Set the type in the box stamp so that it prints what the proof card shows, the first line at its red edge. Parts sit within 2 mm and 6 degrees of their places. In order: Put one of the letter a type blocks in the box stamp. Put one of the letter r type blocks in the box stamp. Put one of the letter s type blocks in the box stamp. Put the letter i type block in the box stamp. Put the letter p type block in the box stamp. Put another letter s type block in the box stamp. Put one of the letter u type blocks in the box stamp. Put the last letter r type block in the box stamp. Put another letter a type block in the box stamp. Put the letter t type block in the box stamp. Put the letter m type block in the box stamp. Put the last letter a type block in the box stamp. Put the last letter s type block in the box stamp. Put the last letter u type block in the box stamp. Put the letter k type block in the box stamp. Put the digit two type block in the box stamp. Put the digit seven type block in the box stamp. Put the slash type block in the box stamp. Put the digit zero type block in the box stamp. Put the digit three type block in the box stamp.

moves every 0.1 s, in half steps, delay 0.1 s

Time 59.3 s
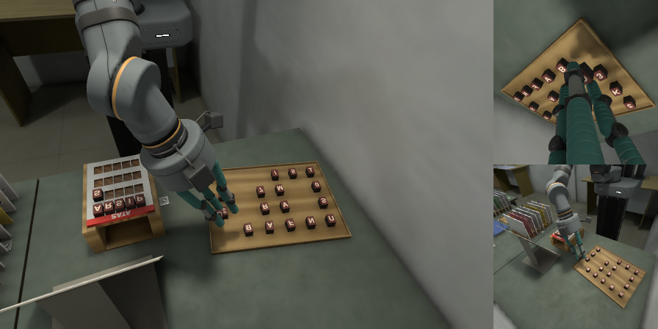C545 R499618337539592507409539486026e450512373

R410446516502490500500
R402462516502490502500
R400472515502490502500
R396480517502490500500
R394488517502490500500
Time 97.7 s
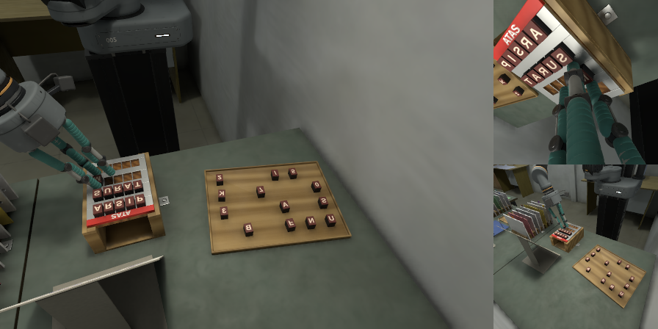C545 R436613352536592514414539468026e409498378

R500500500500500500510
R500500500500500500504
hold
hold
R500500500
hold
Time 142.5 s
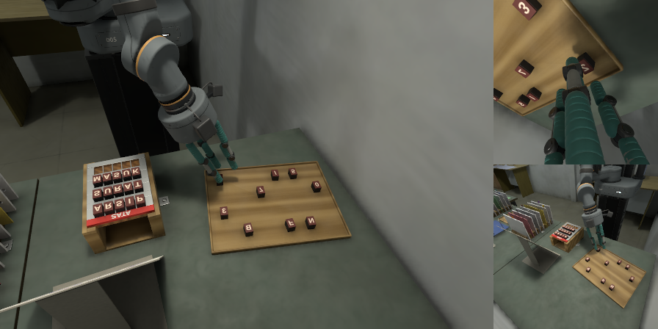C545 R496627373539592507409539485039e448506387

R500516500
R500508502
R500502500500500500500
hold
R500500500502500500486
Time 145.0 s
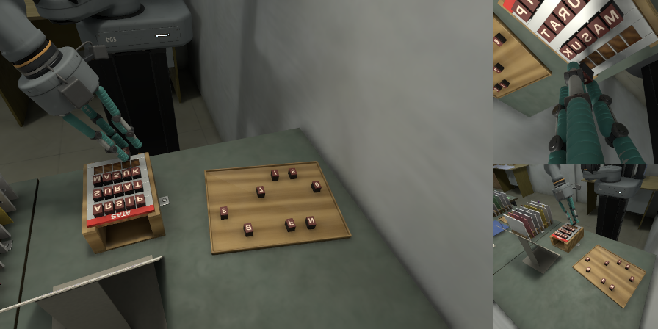C545 R445604363538592512413540472026e411490391

R433514487502494500500
R461518492500496500500
R480518496498496502500
R492510499
hold
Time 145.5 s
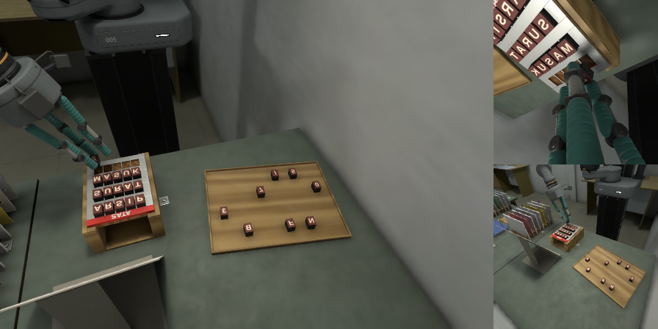C545 R433607360537592514414540468026e402493387

R500500500500500500500
hold
hold
R502504500
R502508500
R500512500
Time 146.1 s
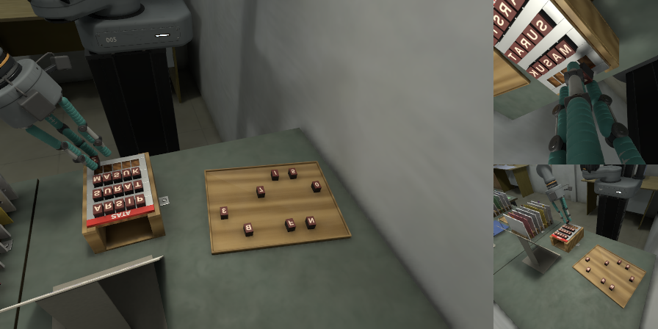C545 R433608360537592514414539468026e402494387

R500512500
R500512500
R500512500
R500512500
R500510500
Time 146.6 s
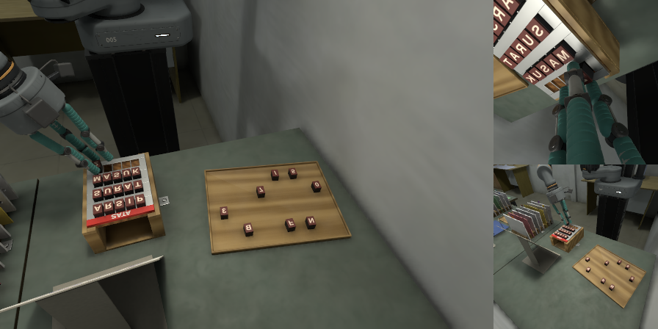C545 R433612360537592514414539468026e402496385

R500508500
hold
hold
R500500500500500500510
R500500502500500500504
hold
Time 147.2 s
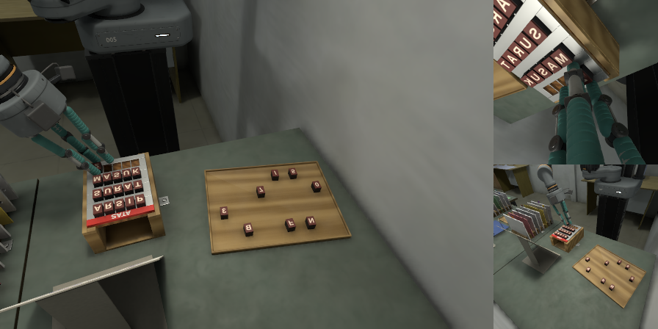C545 R433613360537592514414539468027e402496384

hold
hold
hold
R500488500
R504474500
R522466500500502500500
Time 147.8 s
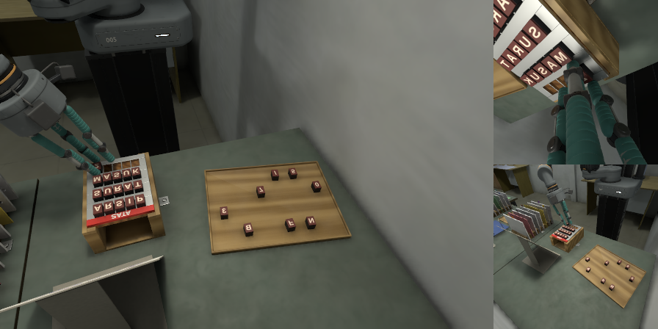C545 R433612361537592514414539468031e402496384

R548466503
R578476502500502500500
R598486503500504500508
R608494504500504500500e562500507
R608498506500504500500
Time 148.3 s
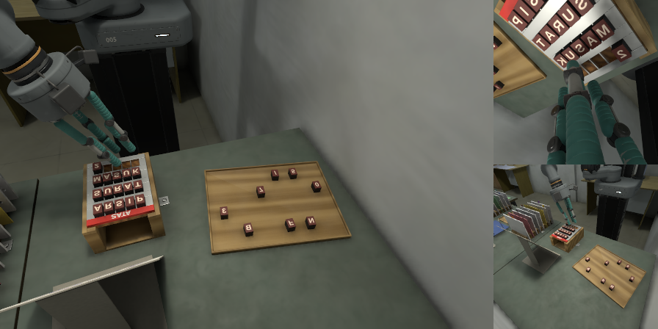C545 R448605361537592513413539470031e412491389

R606504505500504500500
R608508504500504498500
R608512504498504498500
R606514503498506498500
R604516503
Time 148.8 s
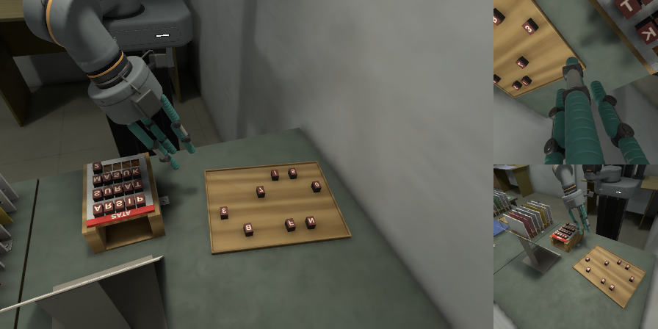C545 R474606363537592512412539473039e430494388

R606520503498504500500
R604526503498506500500
R602532503
R594538502500504498500
R586546501500504498500
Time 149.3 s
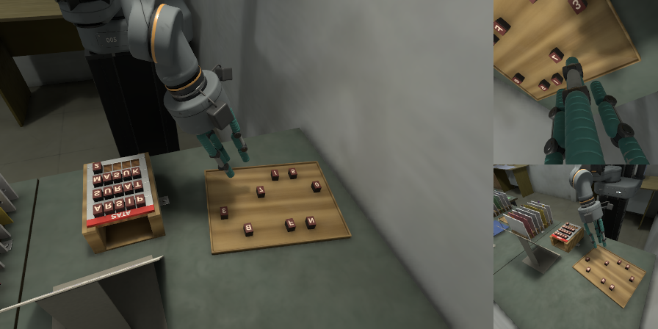C545 R505613365537592510411538476039e451501387

R566548499498506498500
R542546499
R520536498498504498500
R506524499
R500512498498502500500
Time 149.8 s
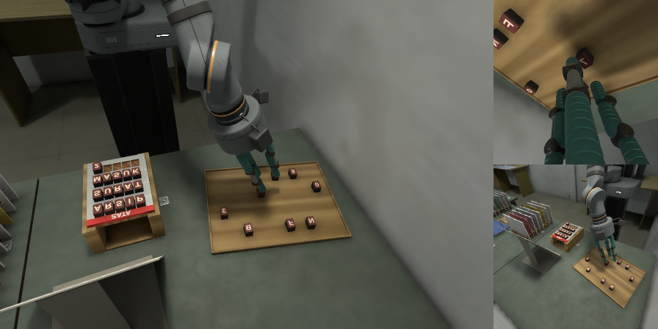C545 R520625366538592509410539480039e465511385

hold
hold
hold
R500514496
R501526494502500498500
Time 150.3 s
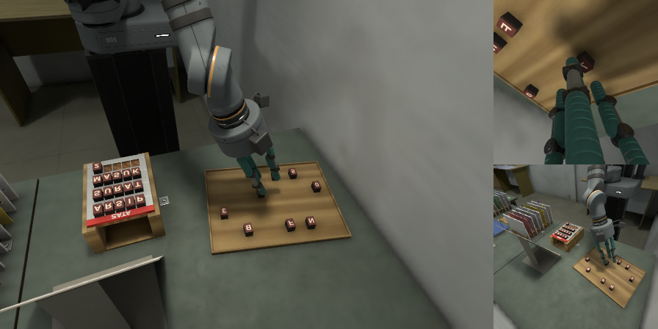C545 R521626366538592508410539480038e465512385

R500526496
R498516498
R500506500
hold
hold
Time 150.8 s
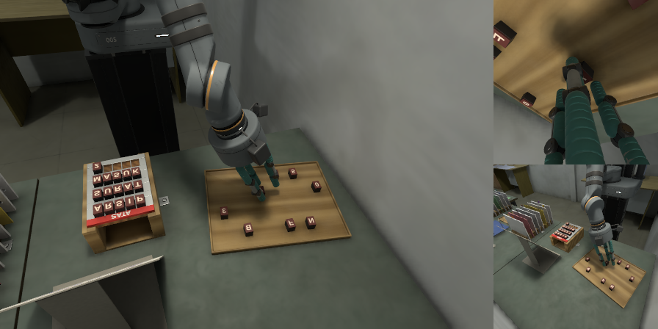C545 R521631365539592509410540481039e466517383

R500500500500500500486
hold
hold
hold
hold
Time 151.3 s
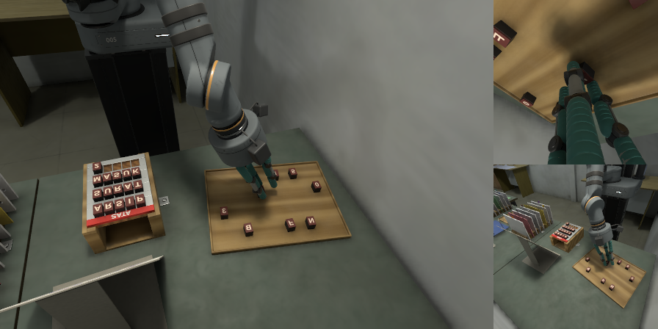C545 R521631365539592509410540481028e466517383

hold
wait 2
R500488500500500500495
R498474500
R490456499
R480442500500498500500
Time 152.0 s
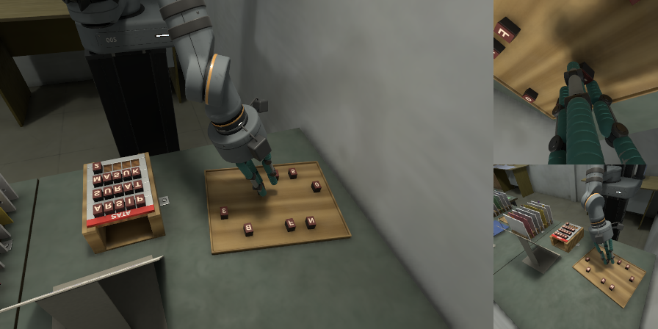C545 R520627365539592509410540481027e465514384

R456436501502496500505
R432438499502496500500
R414446499502496500500
R403456500502496502500
R401468499500496502500
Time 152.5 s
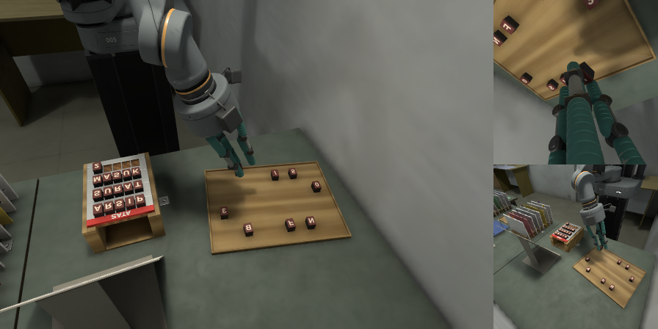C545 R507613364539592510411540479026e452501387

R400474499502494502500
R398478499502494500500
R396482499502496500500
R396488499
R396492499500496502500
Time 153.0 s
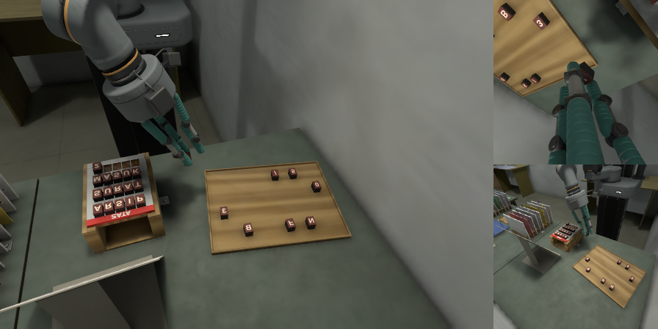C545 R477605364539592511412540475026e432493389

R396494499500494502500
R396498499
R398502497502496500500
R404506498502496500500
R420510499
